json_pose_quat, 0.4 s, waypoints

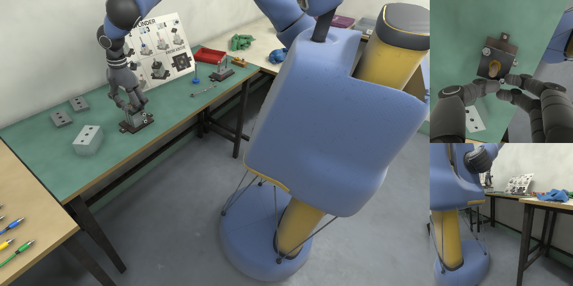R 595 277 893, 0 0 -100, -99 -11 0, 0, tips 0 -14 160, 15 14 160, -15 1 157. Base. Camera -19 752 1420, 33 -64 -69, -87 -49 4
{"arm": {"position": [0.595, 0.277, 0.893], "rotation": [0.001, -0.746, 0.666, -0.002], "gripper": 0.000, "thumb": [0.000, -0.014, 0.160], "index": [0.015, 0.014, 0.160], "middle": [-0.015, 0.001, 0.157]}, "base": [0.000, 0.000, 0.000]}

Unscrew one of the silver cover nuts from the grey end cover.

{"arm": {"position": [0.589, 0.276, 0.895], "rotation": [0.002, -0.948, 0.319, 0.000], "thumb": [0.000, -0.006, 0.155], "index": [0.015, 0.007, 0.156]}}
